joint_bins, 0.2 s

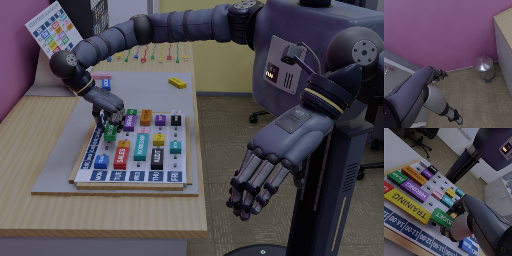R joints 75 50 -81 82 -68 106 60, 462 -290 77, -1 -1 -100, -91 41 0, 16, tips 15 26 124, 15 68 125, 7 45 63, -10 42 56, -22 41 51. L joints 75 86 -50 126 80 -82 39, 440 360 276, 0 0 -100, -100 0 0, 96, tips 15 12 123, 21 -106 124, 4 -106 125, -13 -107 122, -28 -104 102. Torso joints 656. Base. Camera 790 743 638, -44 -77 -46, -88 48 3

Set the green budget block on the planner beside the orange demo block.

129 110 129 110 128 124 135 1 128 128 128 128 128 128 128 128 128 128 128 128 128 128 128 128 128 128 129 128 127 129 255 128 128 128 128 128 128 128 128 128 128 128 128 128 128 128 128 128 128 128
